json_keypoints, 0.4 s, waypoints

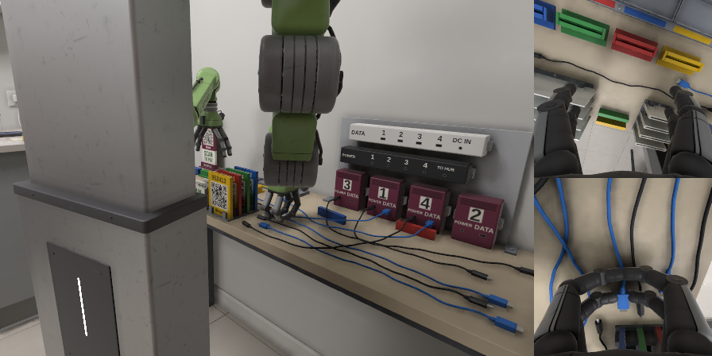R 391 -40 7, 0 2 -100, -97 26 0, 0, tips 18 -4 129, 18 5 129, -18 14 130, -18 -14 130. L 559 342 143, 2 1 -100, 1 -100 -1, 126, tips 18 74 147, 18 -74 147, -18 -74 147, -18 74 147. Base. Camera -404 -408 367, 85 45 -26, 47 -88 2
{"right": {"points": [390.9, -42.6, 126.8, 400.9, -43.0, 6.8, 381.6, -37.7, 6.9], "thumb": [17.9, -3.8, 128.6], "index": [18.4, 5.2, 128.7], "middle": [-18.4, 13.7, 129.7], "ring": [-18.4, -14.3, 129.8]}, "left": {"points": [556.9, 341.1, 262.6, 560.4, 269.2, 142.0, 558.5, 415.3, 143.3], "thumb": [18.4, 74.0, 146.6], "index": [18.4, -74.1, 146.5], "middle": [-18.4, -74.1, 146.5], "ring": [-18.4, 74.1, 146.5]}, "base": [0.0, 0.0, 0.000]}

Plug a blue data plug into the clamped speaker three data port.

{"right": {"points": [402.7, -68.2, 169.0, 412.3, -71.9, 49.0, 395.7, -60.6, 49.0], "thumb": [18.2, 13.5, 114.3], "index": [18.4, -22.4, 104.5], "middle": [-18.4, -16.0, 106.0], "ring": [-18.4, 15.8, 106.0]}, "left": {"points": [556.9, 341.1, 262.7, 560.4, 269.2, 142.1, 558.5, 415.3, 143.4]}}
